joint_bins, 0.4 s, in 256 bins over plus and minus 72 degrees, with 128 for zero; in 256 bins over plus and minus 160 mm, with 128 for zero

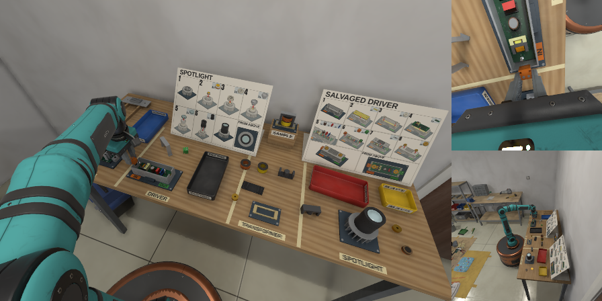R joints -53 -7 115 0 72 -55, 363 405 64, 0 0 -100, -95 -32 0, 21. Base. Camera 158 -193 674, 56 40 -73, 60 -80 2

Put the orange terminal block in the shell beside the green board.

128 128 130 128 126 128 0 128 128 128
